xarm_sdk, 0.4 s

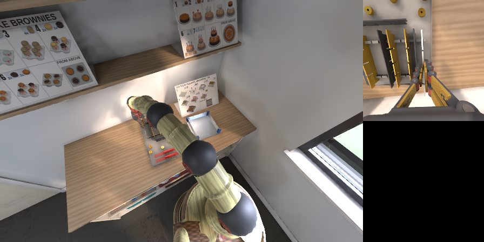R 678 445 926, 1 0 -100, -29 96 0, 2. Base. Camera 53 192 1865, 56 -6 -83, -9 -100 1
arm.set_servo_cartesian([677.7, 444.7, 926.4, -179.8, 0.3, -162.9])
arm.set_gripper_position(14)
base.move(0.0, 0.0, 0.0)

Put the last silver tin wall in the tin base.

arm.set_servo_cartesian([665.7, 377.9, 980.8, -180.0, -0.1, -152.2])
arm.set_gripper_position(0)
base.move(0.0, -0.2, 0.0)
